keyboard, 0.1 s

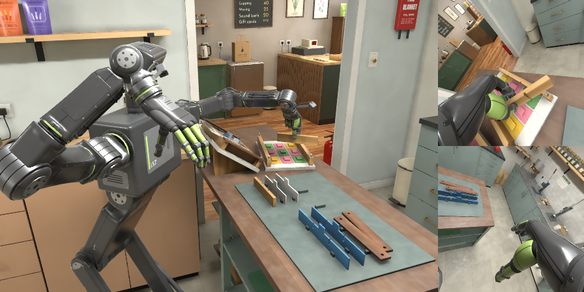R -91 290 694, 0 100 1, 92 0 -40, 96, tips 15 -12 123, 21 106 124, 4 106 125, -13 107 122, -28 104 102. L 335 536 1484, 2 100 0, -43 0 -90, 7, tips 15 -36 124, 23 -58 125, 7 -58 125, -10 -43 56, -22 -41 51. Base. Camera 687, -1 36 93, 100 3 0

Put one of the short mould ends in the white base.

L> w24 q2 x7
